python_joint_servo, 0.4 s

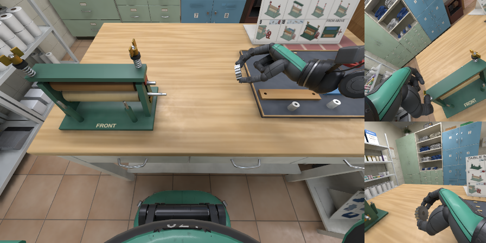R joints 119 91 -118 129 104 -8 25, 500 -173 120, 18 76 -62, 95 4 32, 35, tips 15 20 124, 24 69 125, 6 69 125, -10 43 56, -22 42 51. L joints 89 85 -33 127 90 -97 40, 420 308 279, 0 0 -100, -100 0 0, 18, tips 17 -24 107, 17 -70 107, 6 -43 74, -10 -40 66, -21 -39 60. Torso joints 159. Base. Head 0 46. Camera 179 0 381, 50 0 -86, 0 -100 0
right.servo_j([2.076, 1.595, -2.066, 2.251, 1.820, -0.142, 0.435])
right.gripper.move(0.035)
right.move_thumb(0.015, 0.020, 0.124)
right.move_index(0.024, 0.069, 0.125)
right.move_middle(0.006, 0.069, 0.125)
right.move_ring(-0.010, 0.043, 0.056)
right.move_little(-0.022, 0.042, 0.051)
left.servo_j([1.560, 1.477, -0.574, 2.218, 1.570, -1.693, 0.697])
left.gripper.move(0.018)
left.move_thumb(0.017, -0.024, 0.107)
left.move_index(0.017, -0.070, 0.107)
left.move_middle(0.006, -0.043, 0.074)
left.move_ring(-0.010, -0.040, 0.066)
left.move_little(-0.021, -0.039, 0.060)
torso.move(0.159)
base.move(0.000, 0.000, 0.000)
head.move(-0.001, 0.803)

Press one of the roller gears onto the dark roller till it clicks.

right.servo_j([2.056, 1.557, -2.074, 2.271, 1.726, -0.079, 0.560])
right.gripper.move(0.020)
right.move_thumb(0.019, 0.046, 0.117)
right.move_index(0.023, 0.057, 0.122)
right.move_middle(0.006, 0.057, 0.121)
right.move_ring(-0.011, 0.043, 0.056)
left.servo_j([1.559, 1.479, -0.574, 2.218, 1.571, -1.691, 0.696])
left.move_thumb(0.016, -0.023, 0.107)
left.move_middle(0.006, -0.043, 0.073)
left.move_ring(-0.010, -0.040, 0.065)
